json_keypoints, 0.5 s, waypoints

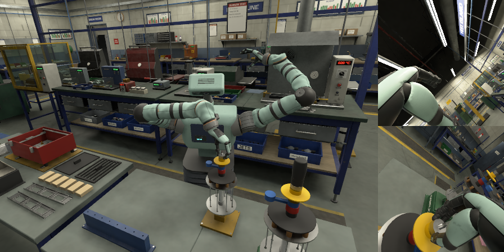R 451 103 354, -1 0 -100, 64 77 -1, 17, tips 6 24 103, 21 51 104, 6 57 105. L -153 210 660, -38 -78 -50, 25 43 -87, 81, tips 13 10 103, 18 -89 104, 3 -90 105. Base. Camera 1229 134 812, -90 -19 -39, -19 98 -4
{"right": {"points": [451.8, 103.6, 474.3, 438.9, 89.1, 354.4, 462.9, 117.7, 354.2], "thumb": [6.2, 24.3, 103.5], "index": [21.3, 51.1, 104.4], "middle": [5.6, 57.4, 105.4]}, "left": {"points": [-106.7, 303.0, 720.1, -139.9, 231.3, 616.8, -165.2, 187.9, 704.0], "thumb": [12.8, 10.3, 103.3], "index": [17.8, -89.0, 104.3], "middle": [3.4, -89.5, 105.2]}, "base": [0.0, 0.0, 0.000]}

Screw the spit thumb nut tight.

{"right": {"points": [454.8, 102.7, 474.6, 450.0, 92.9, 354.6, 458.7, 111.0, 354.5], "thumb": [16.5, 36.4, 100.5], "index": [19.3, 47.3, 103.4], "middle": [5.3, 49.5, 102.5]}, "left": {"points": [-105.6, 303.2, 720.4, -138.9, 231.7, 616.9, -164.1, 188.2, 704.1], "thumb": [12.7, 10.3, 103.3]}}
